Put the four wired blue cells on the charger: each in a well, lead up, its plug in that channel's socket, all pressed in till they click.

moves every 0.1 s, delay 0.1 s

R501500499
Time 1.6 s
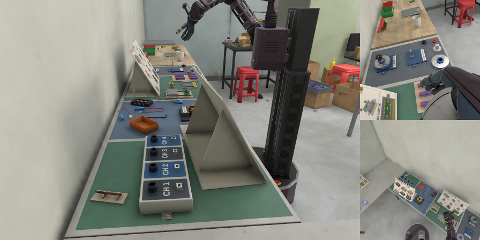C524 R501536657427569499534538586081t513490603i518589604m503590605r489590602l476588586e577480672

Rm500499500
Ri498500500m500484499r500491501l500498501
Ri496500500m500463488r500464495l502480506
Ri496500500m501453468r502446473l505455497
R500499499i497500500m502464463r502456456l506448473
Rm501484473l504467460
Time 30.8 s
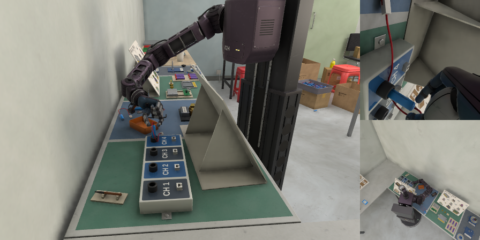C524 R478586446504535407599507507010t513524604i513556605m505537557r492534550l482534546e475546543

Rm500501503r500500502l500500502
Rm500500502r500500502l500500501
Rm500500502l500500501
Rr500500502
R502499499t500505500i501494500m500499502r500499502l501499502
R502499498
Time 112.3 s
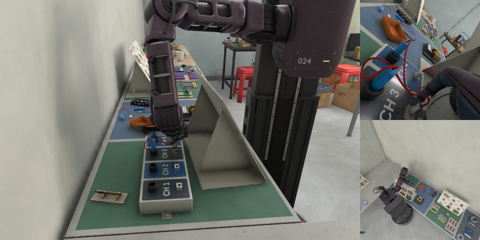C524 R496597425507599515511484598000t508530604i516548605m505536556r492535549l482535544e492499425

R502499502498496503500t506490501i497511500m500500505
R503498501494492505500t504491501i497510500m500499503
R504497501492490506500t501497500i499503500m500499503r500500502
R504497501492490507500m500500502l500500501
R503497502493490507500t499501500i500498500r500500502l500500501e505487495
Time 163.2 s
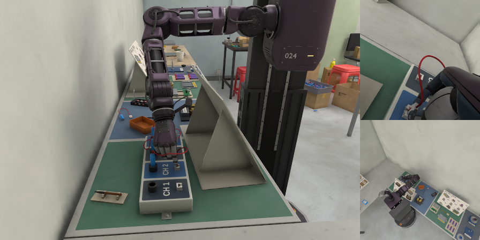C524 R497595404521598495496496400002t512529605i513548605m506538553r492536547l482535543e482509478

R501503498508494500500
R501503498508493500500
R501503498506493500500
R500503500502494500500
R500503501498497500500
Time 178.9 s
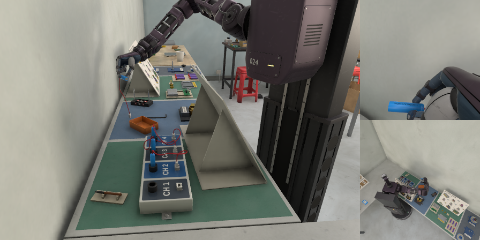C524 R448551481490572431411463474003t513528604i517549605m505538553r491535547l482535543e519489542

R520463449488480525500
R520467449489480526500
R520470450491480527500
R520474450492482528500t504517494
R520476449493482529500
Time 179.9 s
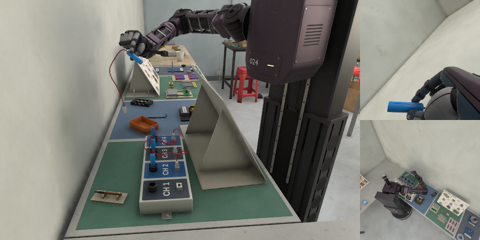C524 R468525430487541410506409458003t514528604i517549606m505538553r491536547l482535543e502514535

R521492445503487531500
R521495443505487531500
R522498442507487531500
R521501441510487529500
R522504441513487528500t504518493
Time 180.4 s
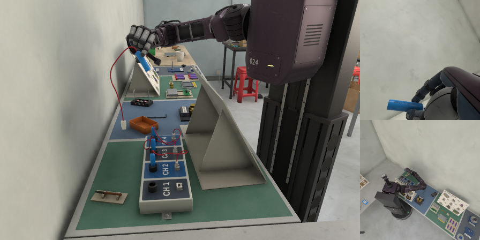C524 R480523399486543411563435459003t515528604i517549606m505538553r491536547l482535543e485521514

R522508440516487527500
R522513441519487525500
R521517442522486522500
R521521443524485520500
R520525444526484517500
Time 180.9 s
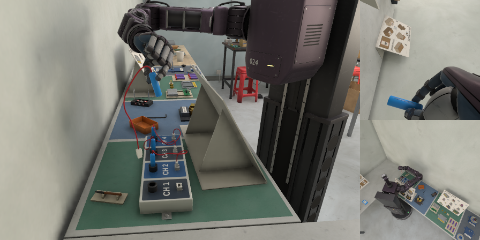C524 R489530373487563423590475464003t518528604i517549606m505538553r491536547l482535543e473499479

R519529446526484513500
R517530450525484509500
R515530456523485506500
R513526466518489503500
R511523474513492501500
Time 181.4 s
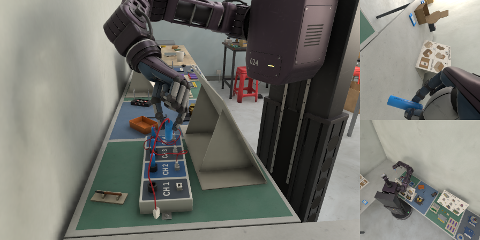C524 R497546350493587451599499485003t518528604i517549606m505538553r491536547l482535543e483495438

R509519481508495500500t500518494
R508517486505497500500
R505510492t500515495i499485494
R502504497t499510497i497490496
R501500500t499508497i498492497
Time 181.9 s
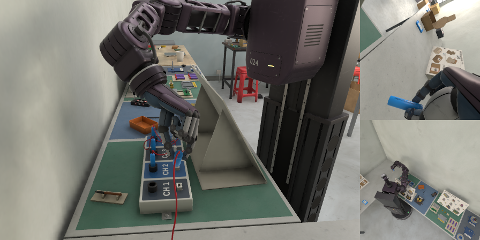C524 R500553344496591458600500490003t518527604i514549605m505538552r491536547l482535543e489500426

Rt498508498i500493498
Rm500500501r500500501
Rt498508498
hold
R501499501
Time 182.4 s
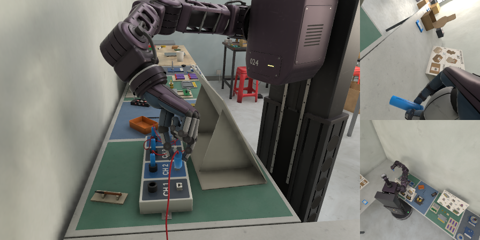C524 R500553344496590458600500490004t516527605i513550606m505537553r491536548l482535543e489500426

hold
hold
Rt498508497
hold
R501500500500499500500
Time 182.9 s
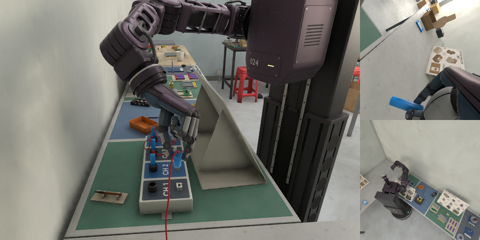C524 R500553345496590458600500490004t515527604i513550606m505538553r491536548l482535543e489500427

hold
hold
hold
hold
hold
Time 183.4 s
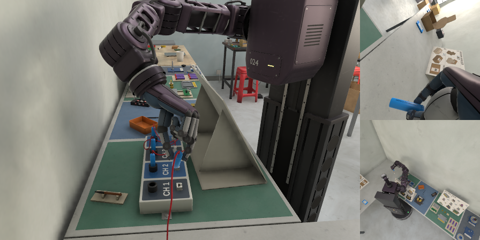C524 R500553345496590458600500491004t515527604i513550606m505538553r491536548l482535543e489500426

hold
hold
Rt498508498i501491497
hold
hold
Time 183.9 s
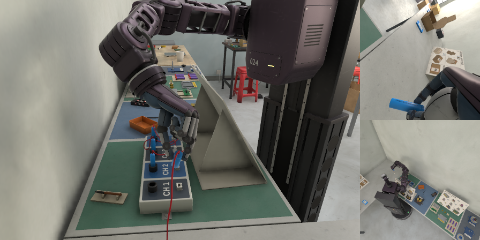C524 R500553345496590458600500491004t513527604i513550605m505538553r491536548l482535543e489500426

hold
hold
hold
hold
hold
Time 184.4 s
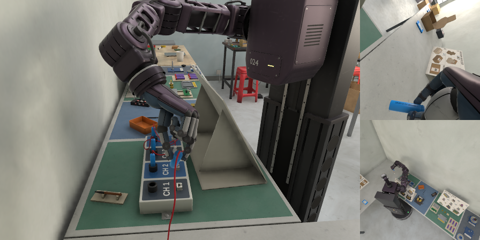C524 R500553345496590458600500491004t513527604i513550605m505538553r491536548l482535543e489500426

hold
hold
Rt501509498i501492498
hold
hold
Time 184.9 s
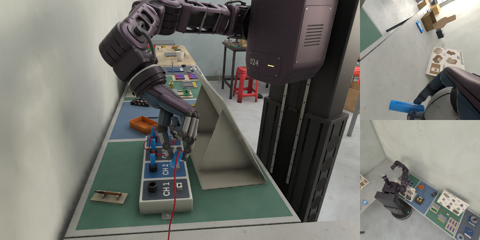C524 R500553345496590458600500491004t513527605i513550606m505538553r491536548l482535543e489500426

hold
hold
hold
hold
R497508502
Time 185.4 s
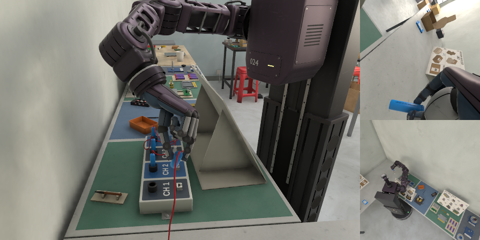C524 R499553345496590458600500491004t513527605i513550606m505538553r491536548l482535543e489500426

R492518505e496517502
R489526512499501500500e489522513
R490527519496501499500e482520523
R489528530490501498500
R487529538485501496500
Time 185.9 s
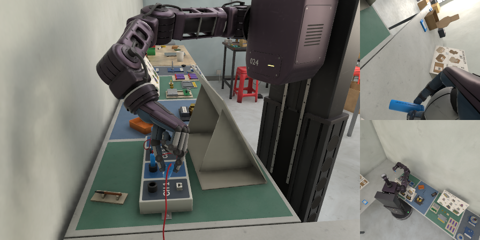C524 R494566353497587450599497490004t513527605i513550606m505538553r491536548l482535543e483509435

R484526544479502494500t501509497i502491496
R484524544476502493500
R484524544475503493500
R486524541477502494500t501512497i501490497
R487525538482502495500t501513495i501488496m500500499r500500499
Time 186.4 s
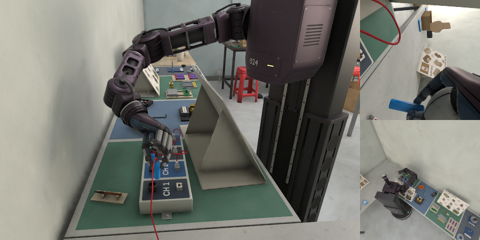C524 R486576372503563423598483490004t514527605i514549605m505538553r491536548l482535543e476531467

R489526533488501497500t501515495i502487495
R492525523t501513496i502488496
R496521514498500499500t500508498i501492498
R499512506
R500505502500500500500m500500501
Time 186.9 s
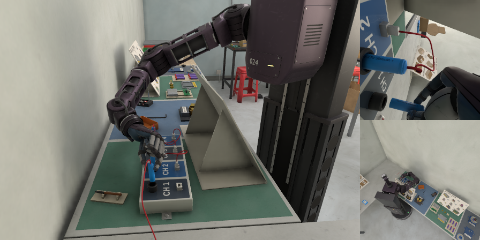C524 R483587383504554416597479491004t514527605i513550606m505538552r491536547l482535543e480541477

hold
hold
hold
hold
R502499499
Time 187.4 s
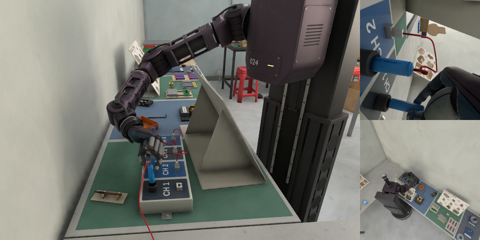C524 R482587383504554416597479491004t513527605i513550606m505538553r491536547l482535543e480541477

hold
R502499499
R501499499
hold
hold
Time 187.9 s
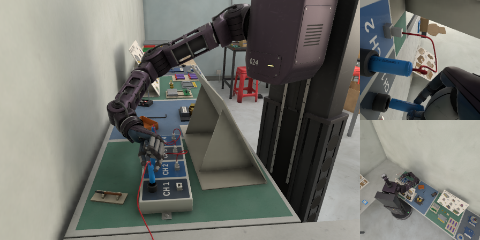C524 R483587383504554416597479491004t513527605i513550606m505538553r491536547l482535543e480541476

hold
hold
hold
hold
hold
